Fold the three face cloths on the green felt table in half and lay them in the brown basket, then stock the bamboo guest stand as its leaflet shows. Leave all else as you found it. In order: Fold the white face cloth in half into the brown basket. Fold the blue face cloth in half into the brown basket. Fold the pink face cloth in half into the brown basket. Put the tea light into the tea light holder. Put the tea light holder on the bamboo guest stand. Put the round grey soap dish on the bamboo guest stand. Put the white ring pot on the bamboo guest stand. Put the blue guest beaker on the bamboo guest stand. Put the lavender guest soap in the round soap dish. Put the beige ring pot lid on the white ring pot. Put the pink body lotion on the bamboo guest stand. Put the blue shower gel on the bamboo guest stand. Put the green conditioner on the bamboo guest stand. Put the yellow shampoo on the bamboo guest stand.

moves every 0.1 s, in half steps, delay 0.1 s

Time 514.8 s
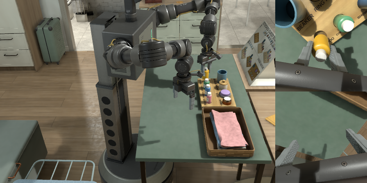C533 R541721557500600500553500415109e505629513 L589743661500600500414500448038e602649714

L500520502
L500520502
L500520500
L500518500e501508494
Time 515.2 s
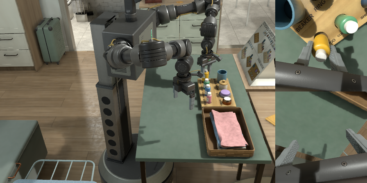C533 R541721557500600500553500415109e505629513 L589747661500600500414500448038e602651714

L500516500
L500512500
L500510500
L500508500
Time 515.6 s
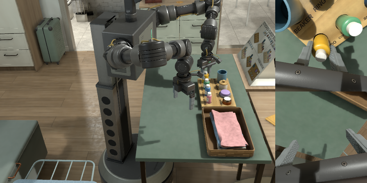C533 R541721557500600500553500415109e505629513 L589750661500600500414500448038e603653713

hold
hold
hold
L500502500
L500504500
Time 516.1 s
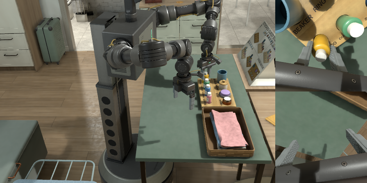C533 R541721557500600500553500415109e505629513 L589751661500600500414500448038e603654713

L500508500
L500510500
L500508500
L500506500
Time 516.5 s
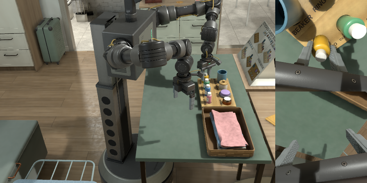C533 R541721557500600500553500415109e505629513 L589753661500600500414500448038e603655713

hold
hold
L500500500500500500516
hold
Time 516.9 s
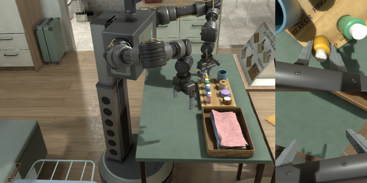C533 R541721557500600500553500415109e505629513 L589753661500600500414500448038e603656713

hold
hold
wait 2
L500488502
L500476502
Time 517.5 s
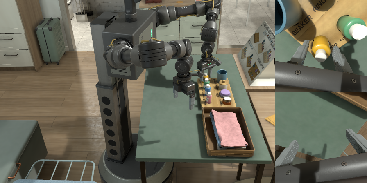C533 R541721557500600500553500415109e505629513 L589754661500600500414500448054e603656713

L498460502
L498450502
L500446502
L500448502500500500503
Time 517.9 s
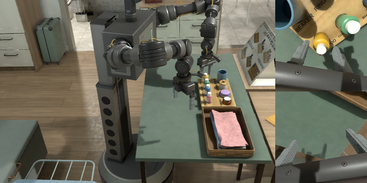C533 R541721557500600500553500415109e505629513 L589746662500600500414500448054e602651715

L499454510e490462518
L499460522500500500508e487462526
L499464538500502500500e486470542
L499466553500506500508
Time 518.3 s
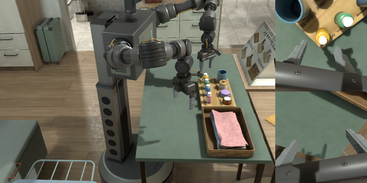C533 R541721557500600500553500415109e505629513 L589737664500600500414500448062e600643718

L499468567500508500500
L501468577500506500508e473474581
L501472581500506502500e468476585
L501474583500508500507
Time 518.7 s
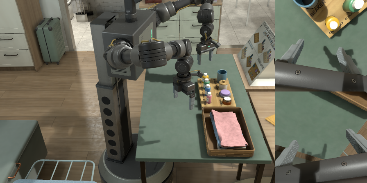C533 R541720557500600500553500415109e505629513 L589730676500600500412500452078e596639732

L501482581502508500500
L505484578502506500505e462498576
L509490576502506500500e460498574
L509492576500506500506e456506575
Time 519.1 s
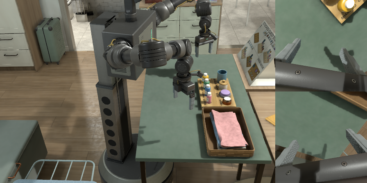C533 R541721557500600500553500415109e505629513 L590726693500600500410500456090e589637750

L511494581500508500500
L514494589502508500505e450518576
L517494591502508500500e446520576
L517494591500506500504e445528568
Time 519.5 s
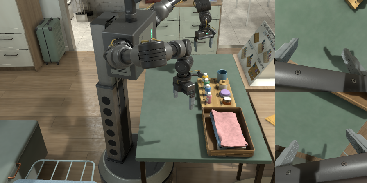C533 R541720557500600500553500415109e505629513 L592724709500600500408500461101e579640766

L514496585500506500500e448530560
L513496581502506500504e451518551
L512496571502506500500e457504536
L510498559502504500500e463496527
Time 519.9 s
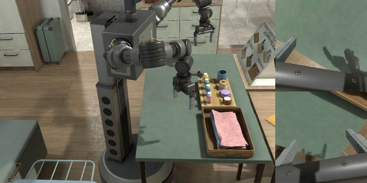C533 R541720557500600500553500415109e505629513 L595724726500600499406500466109e568645779

L508498543502504500500e474496518
L506498527e485496510
L504498514e493496505
hold
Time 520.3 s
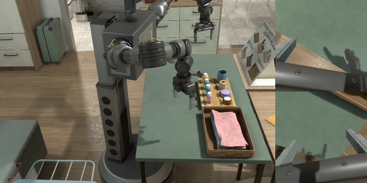C533 R541720557500600500553500415109e505629513 L597723736500600500405500469109e562645784

L500500500
hold
hold
hold
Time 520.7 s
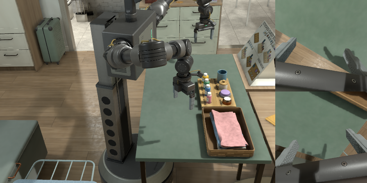C533 R541721557500600500553500415109e505629513 L597723736500600500405500468109e562645784

hold
hold
hold
hold
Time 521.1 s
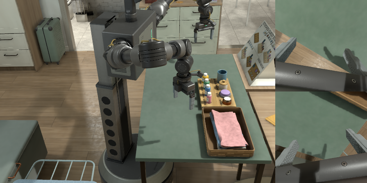C533 R541721557500600500553500415109e505629513 L597723736500600500405500468109e562645784

hold
hold
hold
hold
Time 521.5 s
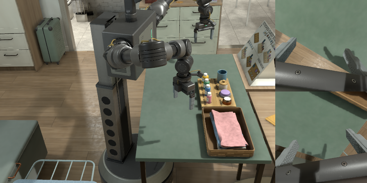C533 R541721557500600500553500415109e505629513 L597723736500600500405500468109e562645784

done
